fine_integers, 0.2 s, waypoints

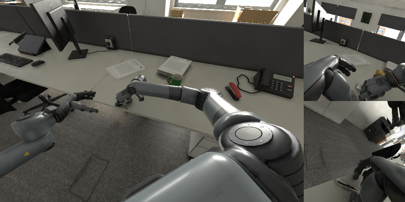R 627 -70 740, 24 0 -97, 17 98 5, 14, tips 17 25 107, 26 68 109, 6 44 75, -13 40 67. L 560 75 902, 4 -83 -56, -99 4 -14, 88, tips 17 6 124, 28 -99 125, 6 -99 124, -17 -99 121. Camera 121 -34 1304, 60 -29 -75, -44 -90 0
62682,-6995,74025,2566,28853,359,1415,1721,2524,10730,2587,6784,10900,560,4395,7524,-1312,4036,6667,56020,7510,90179,15567,-17580,9807,8794,1687,555,12395,2834,-9878,12475,560,-9899,12428,-1725,-9893,12139

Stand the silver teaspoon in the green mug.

62679,-7002,73438,2573,28847,358,1392,1756,2450,10719,2553,6782,10951,560,4321,7463,-1314,4036,6657,56024,7504,90174,15564,-17579,9807,8859,1674,552,12395,2798,-9905,12504,560,-9928,12408,-1689,-9892,12143
